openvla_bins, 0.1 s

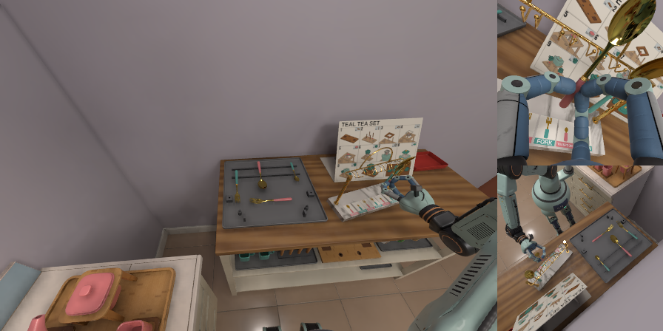R 553 64 682, -18 -55 82, 98 -16 11, 5, tips 0 -14 132, 7 5 131, -5 5 132. Base. Head -3 44. Camera 673, 0 -72 -69

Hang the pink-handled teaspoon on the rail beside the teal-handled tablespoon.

137 127 133 131 126 128 0 128 128 128 128 128 128 128 128 128 128 128 128 128 128
